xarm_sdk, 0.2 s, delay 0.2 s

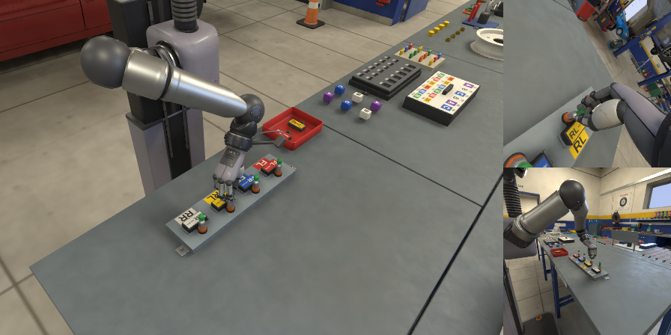R 429 -191 925, 0 0 -100, 27 -96 0, 4, tips 12 31 104, 20 47 106, 5 49 105, -8 34 51. Base. Camera 830 -577 1524, -49 55 -68, 72 69 4
arm.set_servo_cartesian([428.7, -190.8, 925.5, -179.8, 0.1, 15.8])
arm.set_gripper_position(47)
arm.move_thumb(11.9, 30.7, 104.2)
arm.move_index(19.9, 46.9, 105.6)
arm.move_middle(5.4, 48.6, 104.9)
arm.move_ring(-8.1, 33.7, 51.4)
base.move(0.0, 0.0, 0.0)

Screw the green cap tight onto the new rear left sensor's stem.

arm.set_servo_cartesian([428.1, -190.8, 924.8, -179.8, 0.2, -41.1])
arm.set_gripper_position(0)
arm.move_thumb(13.6, 40.4, 101.1)
arm.move_index(18.5, 41.3, 103.6)
arm.move_middle(5.3, 43.7, 103.0)
arm.move_ring(-8.1, 34.2, 48.5)
base.move(-0.1, 0.0, 0.0)
